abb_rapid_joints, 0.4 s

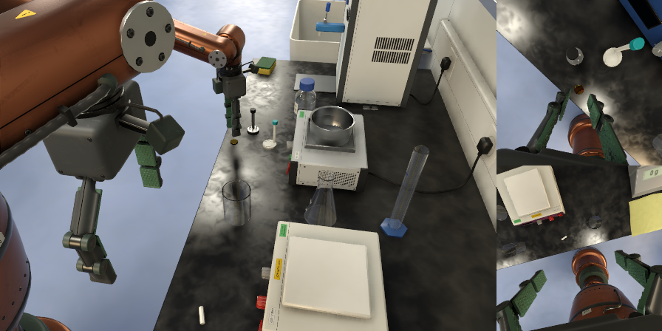R joints 123 43 -84 79 -59 97 -117, 510 13 379, 0 0 -100, 0 -100 0, 138. L joints 48 99 -58 90 101 -73 35, 489 683 67, 0 0 -100, 51 -86 0, 40. Torso joints 339. Camera 710 -266 745, -14 74 -65, 99 17 -1
T_ROB_R: MoveAbsJ [123.1,42.8,-83.7,79.1,-59.1,96.7,-117.1], vmax, fine, tool0;
T_ROB_R: g_MoveTo 138.0;
T_ROB_L: MoveAbsJ [47.9,98.7,-57.9,89.8,101.3,-73.0,34.9], vmax, fine, tool0;
T_ROB_L: g_MoveTo 39.7;
Set_torso [338.7];

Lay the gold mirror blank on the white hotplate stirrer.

T_ROB_L: MoveAbsJ [45.8,96.8,-58.8,89.1,100.0,-70.0,35.0], vmax, fine, tool0;
T_ROB_L: g_MoveTo 35.7;
